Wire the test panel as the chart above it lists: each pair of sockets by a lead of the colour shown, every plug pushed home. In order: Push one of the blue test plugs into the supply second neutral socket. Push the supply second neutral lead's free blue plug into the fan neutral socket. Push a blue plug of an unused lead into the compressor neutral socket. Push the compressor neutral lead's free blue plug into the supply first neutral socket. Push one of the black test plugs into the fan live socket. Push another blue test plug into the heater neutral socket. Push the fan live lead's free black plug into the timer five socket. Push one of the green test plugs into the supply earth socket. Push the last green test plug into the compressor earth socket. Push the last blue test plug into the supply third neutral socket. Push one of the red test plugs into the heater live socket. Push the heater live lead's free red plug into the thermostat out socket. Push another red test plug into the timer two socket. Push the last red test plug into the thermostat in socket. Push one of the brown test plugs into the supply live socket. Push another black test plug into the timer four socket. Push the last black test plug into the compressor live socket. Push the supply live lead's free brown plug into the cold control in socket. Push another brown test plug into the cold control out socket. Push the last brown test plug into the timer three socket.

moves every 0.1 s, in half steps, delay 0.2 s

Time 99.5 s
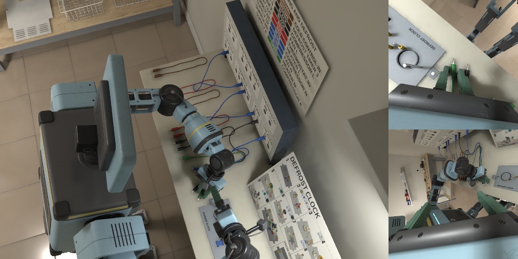C565 R516806332478555581537581455110e476788233 L501897364464587467431500573023e472838441

L487476542500498500500
L487486542498496501500
L490494533e489492536
L493500518
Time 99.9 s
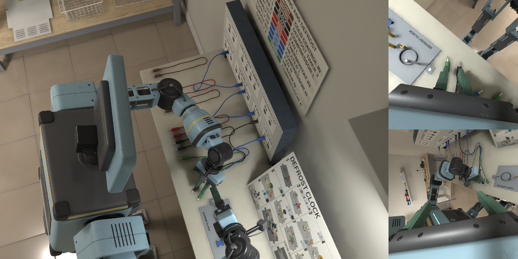C565 R516806332478555581537581455110e476788233 L499890370465587466430500572023e469836450

L499500506
hold
hold
hold
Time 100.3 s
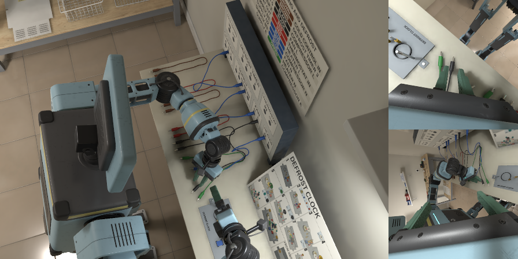C565 R516806332478555581537581455110e476788233 L497890374465587466430500571023e469836452

L495514496502498499500
L491530492
L491538492
L494538492
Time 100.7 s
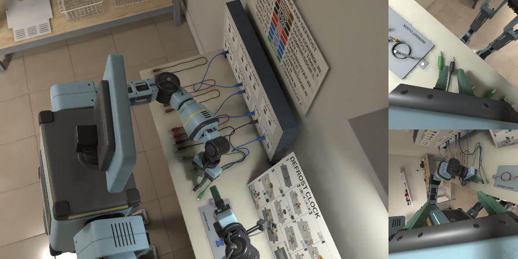C565 R516806332478555581537581455110e476788233 L496893373465587466429500571023e468837452

L496532495
L498524497500498500500
L499512498
hold
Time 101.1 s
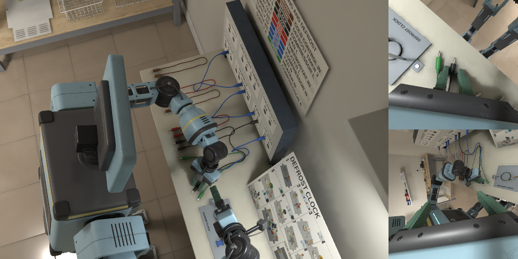C565 R516806332478555581537581455110e476788233 L495900372466587466429500570023e467841450

hold
L500504500500500500477
L500502500
hold
hold
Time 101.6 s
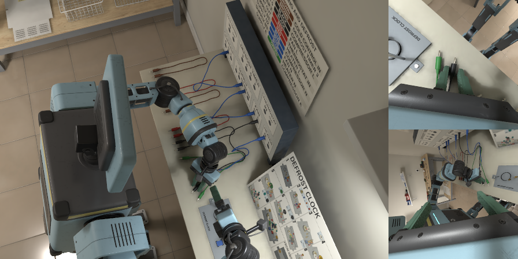C565 R516806332478555581537581455110e476788233 L496900372466587465429500570013e467841450

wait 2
L500492500
L501478502500498500500
L508454511500488500500
L515438526500476500500e494468539
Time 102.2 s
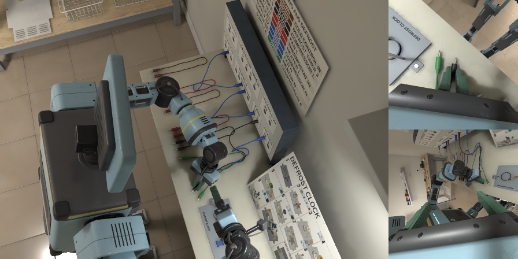C565 R516806332478555581537581455110e476788233 L495899372466587465429500570012e467840451

L526432545498460501500e483462560
L538428557498444501500
L541428564498436501500
L543428568500436500500
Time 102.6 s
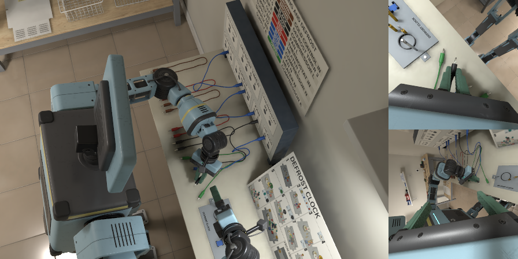C565 R516805332478555581537581455110e476788232 L500885379475587458414500551012e464833463

L544426569500436500500
L543428568498436501500e465454554
L546434571498432501500
L549438576501430502500
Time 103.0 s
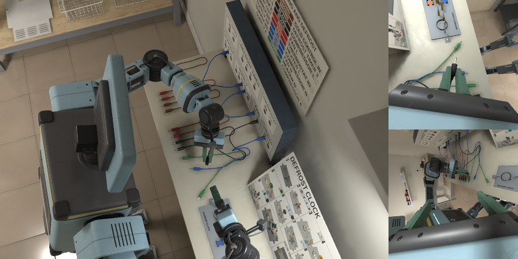C565 R516806332478555581537581455110e476788233 L509869394499587451400500503012e455824477

L553446580501428502500
L556452585500426500500
L557454590500424500500
L553452590500422500500e480462517
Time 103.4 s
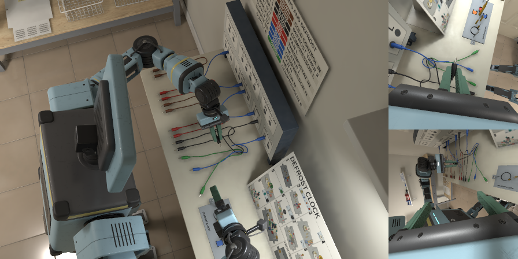C565 R516806332478555581537581455110e476788233 L520856411524587457413500451012e448816485

L544454592500422500500e484460515
L536454595500422500500e486464511
L529452596500424500500
L525448596500424500500
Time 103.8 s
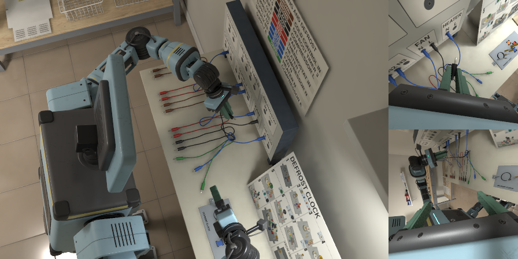C565 R516806332478555581537581455110e476788233 L531846432544587478455500411012e444809488

L522460593498426501500
L522466583500434500500
L522488559501454502500
L519510536500474500500
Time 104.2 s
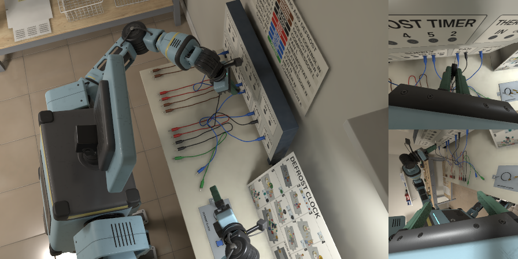C565 R516806332478555581537581455110e476788233 L536836453549587504510499401012e444803487

L515518516500490500500
L509516506500498500500e505500496
L504510499
hold
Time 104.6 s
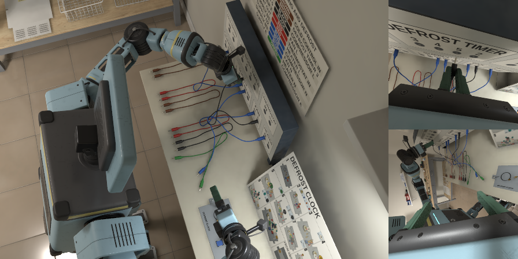C565 R516806332478555581537581455110e476788233 L540837460547587513527500404012e446803486

hold
hold
hold
hold
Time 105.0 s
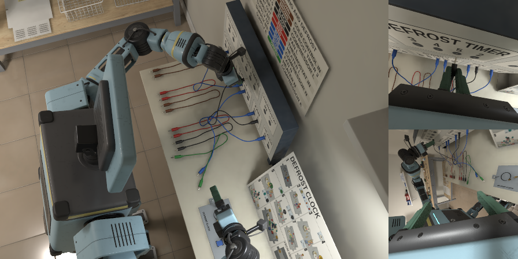C565 R516806332478555581537581455110e476788233 L540838460547587513527500404012e446803486

hold
hold
L504500502
L505502504
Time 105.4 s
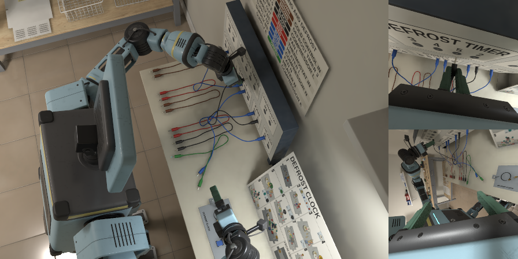C565 R516806332478555581537581455110e476788233 L540838460547587513527500404012e446803486

L506502501
L506500501
L508500501
L510500503
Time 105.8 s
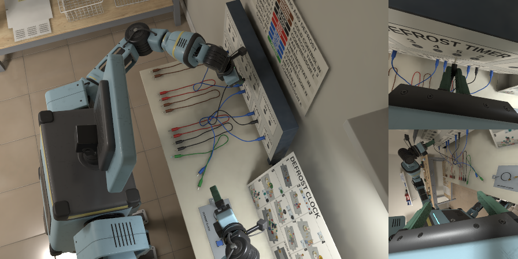C565 R516806332478555581537581455110e476788233 L541838461547587513527500404012e447803485

L510500503
L512500503
L512500503
L512500503
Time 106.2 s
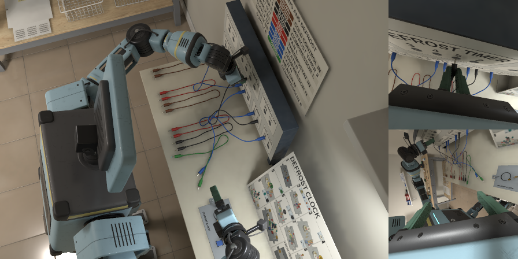C565 R516805332478555581537581455110e476788233 L543838461547587513527500404012e448803484

L514502505
L516502505
L515502504
L518502504
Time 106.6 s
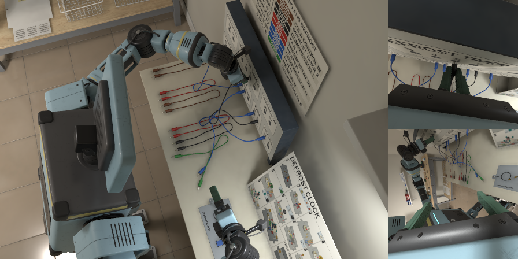C565 R516805332478555581537581455110e476788233 L545838462546588513527500404012e450803483

L522502506
L526502508
L526502508
L504502502500500500500
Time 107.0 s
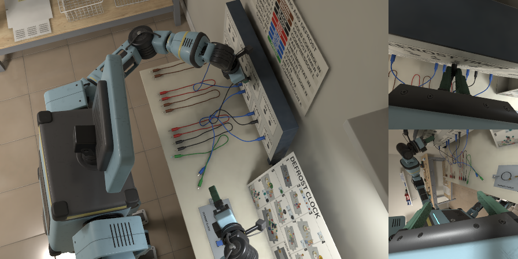C565 R516805332478555581537581455110e476788233 L546838462545588513527500404012e451803482

L506502501500500497500
L506502501
hold
hold
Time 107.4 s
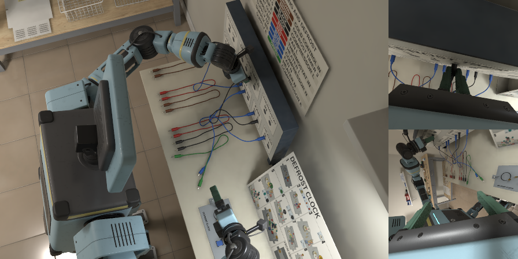C565 R516805332478555581537581455110e476788233 L546838462545588513527500404012e451803482

hold
L503502500500500500500
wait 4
L500500500
hold
hold
hold
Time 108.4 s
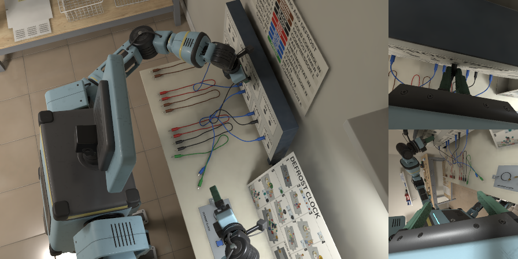C565 R516806332478555581537581455110e476788233 L546838462545588513527500404012e451804482

L500500500500500500511
hold
hold
hold
L499498498
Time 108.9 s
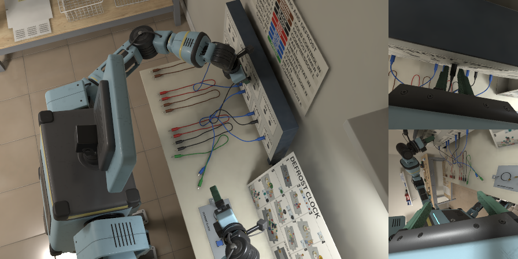C565 R516805332478555581537581455110e476788233 L546838462545588513527500404023e451803482

L493494498500500497500
L481488494502502496500
L463480488500504497500
L450480473499512498500
L444494452500526500500
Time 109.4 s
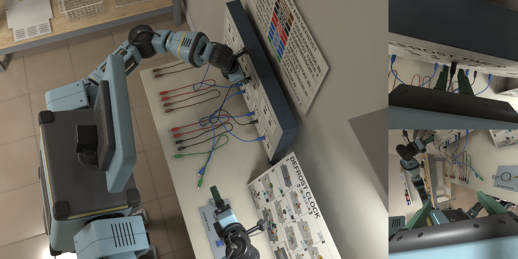C565 R516806332478555581537581455110e476788233 L543836461547587513526500404023e448803485

L444512435501538502500
L442526423500548500500e471512522
L442530419500554500500
L440532417500556500500
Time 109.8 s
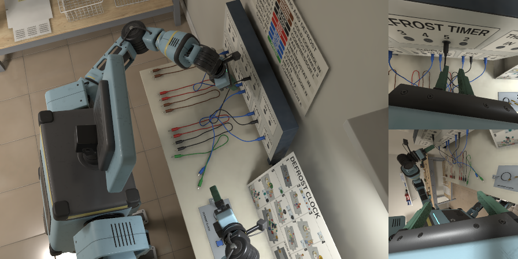C565 R516806332478555581537581455110e476788233 L531836449549587502504500400023e441805490

L440532417500554500500
L441532414500554500500
L442534416500554500500
L442538419500554500500e502516499
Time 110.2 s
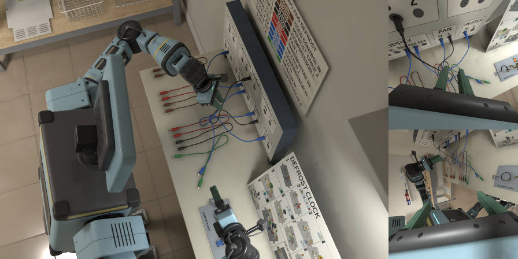C565 R516806332478555581537581455110e476788233 L518843430546587482463500407023e438809492

L444544422500554500500e508518494
L449554426500552500500e514528492
L453562428498550501500e519534486
L453562428498548501500
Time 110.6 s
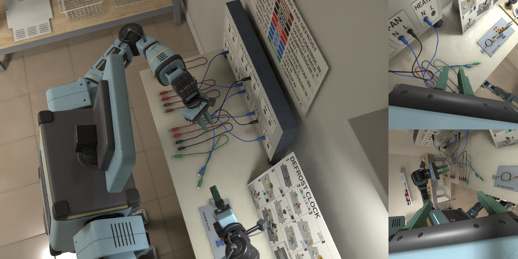C565 R516805332478555581537581455110e476788233 L506852412535587465429501430023e440814491

L456562431500548500500
L457568432500550500500
L466566435500554500500
L488568441500558500500
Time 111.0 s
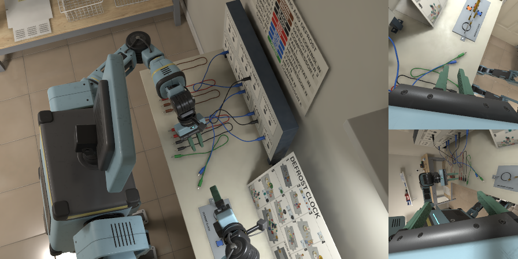C565 R516806332478555581537581455110e476787233 L494868394517587453406500466023e446823486

L509570448500562500500
L528570457499564498500
L534562465499558498500e550528433
L526544475500542500500
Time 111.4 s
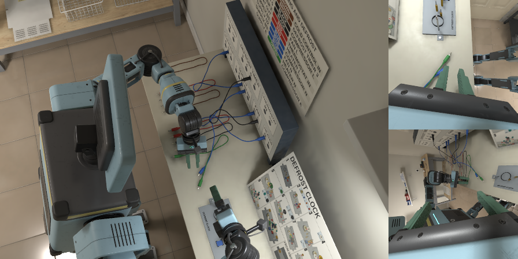C565 R516806332478555581537581455110e476787233 L494882384497587450400500506023e456832473

L515524486500526500500
L506510495499512498500
hold
hold
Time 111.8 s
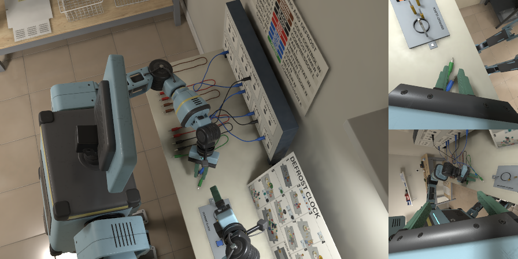C565 R516805332478555581537581455110e476788233 L500890379483586453406500534023e462835465

hold
hold
L502514496
L501530492
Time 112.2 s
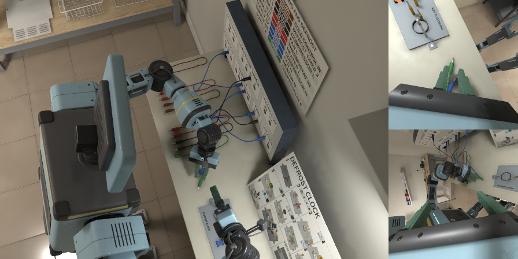C565 R516806332478555581537581455110e476788233 L500890379483586452406500534023e462835465

L501538492500502500500
L502538493
L502532496
L500524497
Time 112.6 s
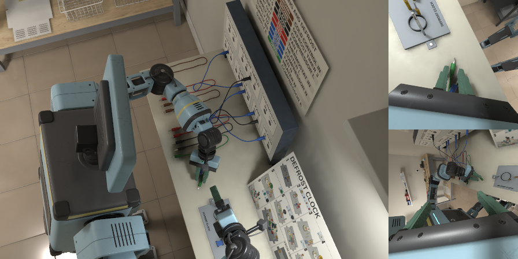C565 R516806332478555581537581455110e476788233 L500898377483586453406500535023e462839463

hold
hold
hold
L499504498502500499477
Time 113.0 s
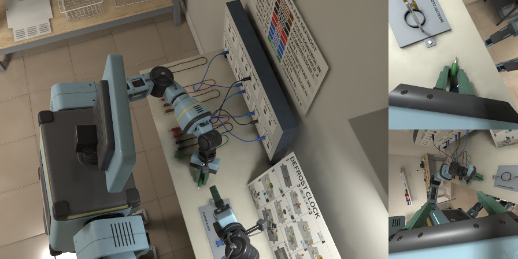C565 R516806332478555581537581455110e476788233 L500900377482586452406500535023e462840462

hold
L502502499500500500500
hold
hold
hold
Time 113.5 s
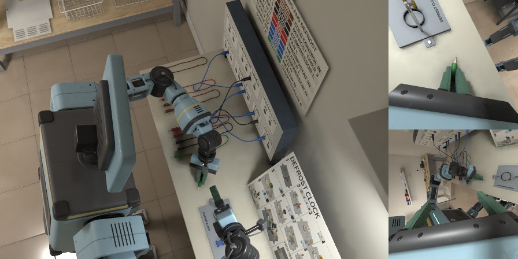C565 R516806332478555581537581455110e476788233 L500900377482586453406500535011e462840462

hold
hold
L500492500
L498480501500498500500
L500456503500490500500e500472517
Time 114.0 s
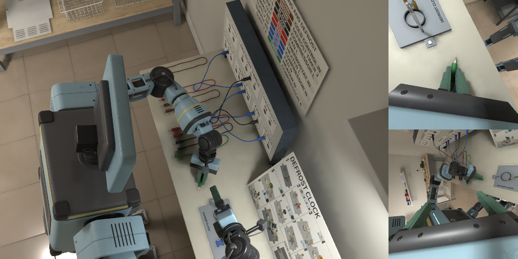C565 R516806332478555581537581455110e476788233 L500900377482586453406500535011e462840462

L500434507500480500500
L498414514500464500500
L497404520498450501500
L497400522498442501500
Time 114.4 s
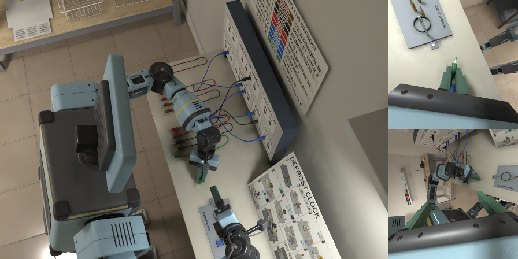C565 R516805332478555581537581455110e476788233 L500889378488587451403500524011e460833468

L497400522498440501500e476440545
L498402524498440501500e479436538
L499404528497440500500e477440532
L498420544497444500500
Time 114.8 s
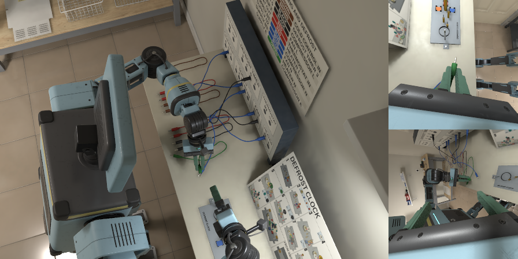C565 R516805332478555581537581455110e476788233 L499866383511586450402501480011e455820478

L500440563498450501500
L500466583498458501500
L500482597500464500500
L499492606500466500500
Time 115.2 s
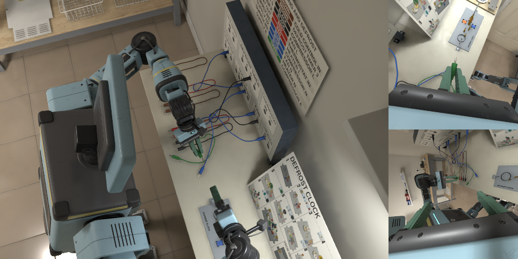C565 R516806332478555581537581455110e476788233 L499850394530585457418500443011e445812487

L499494608500466500500e419492546
L499494608500466500500e418490541
L500492607500468500500e421494534
L500494607500468500500e425498526
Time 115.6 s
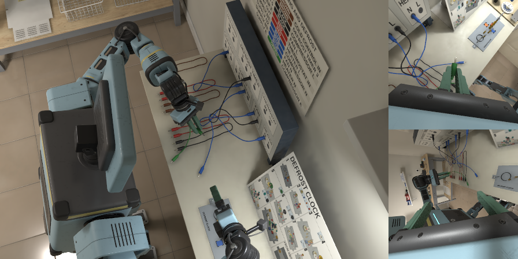C565 R516805332478555581537581455110e476788233 L498848418541585467436500423011e427811497

L504494605500466500500e433498520
L516506598500464500500e454504512
L533516590500464500500e475504506
L550526583500464500500
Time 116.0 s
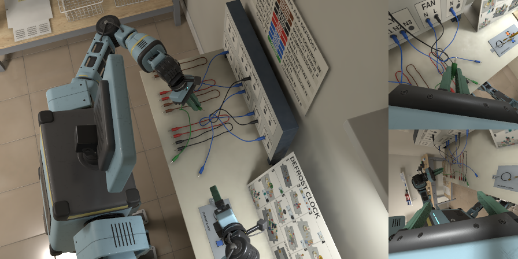C565 R516806332478555581537581455110e476788233 L499847441548585478458500409011e413811502

L564536575500462500500
L568542571502462499500
L570542570500462497500
L570544570499462498500
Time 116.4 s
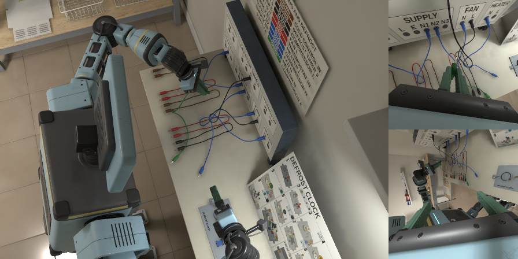C565 R516805332478555581537581455110e476788233 L510854459552585492485500401011e415813501

L568544571500462500500
L564542565502464499500e547512482
L559542556500468497500e546510481
L547540540500480497500
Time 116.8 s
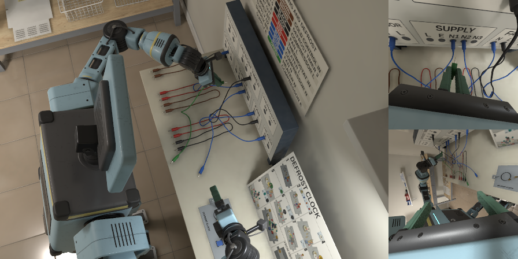C565 R516806332478555581537581455110e476788233 L525863476552585507514500401011e425817498

L532538523500490500500
L520530510
L511518502502498499500
L504508499
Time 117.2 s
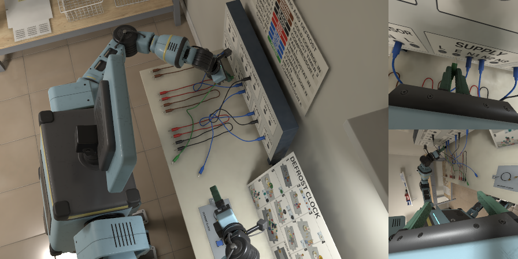C565 R516806332478555581537581455110e476788233 L533872484551585514527500404011e431820495

hold
hold
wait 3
L496500498498500501500
L494500495498500504500
